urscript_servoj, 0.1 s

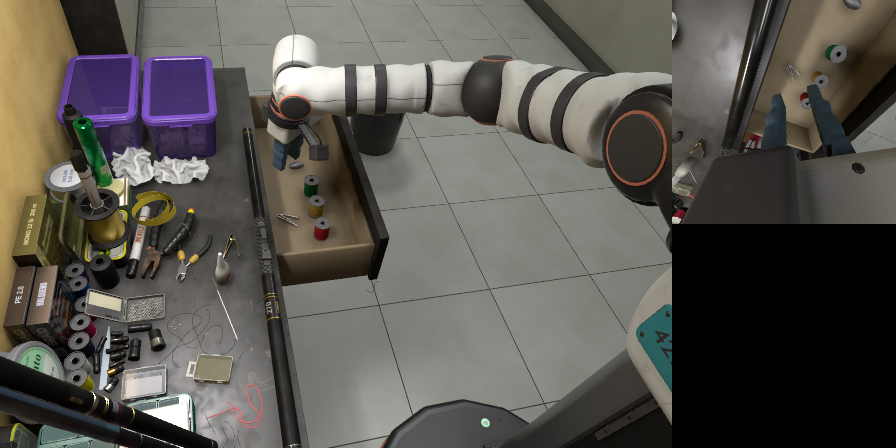R joints -2 65 77 60 -77 39, 348 -562 749, 8 -11 -99, -76 -65 1, 29. Torso joints 690. Camera 446 64 1344, -21 -61 -77, -97 21 10
servoj([-0.0300, 1.1292, 1.3514, 1.0455, -1.3496, 0.6758])
rq_move(179)
set_torso([0.690])

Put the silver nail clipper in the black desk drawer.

servoj([0.0212, 1.1249, 1.3324, 1.0501, -1.4105, 0.6838])
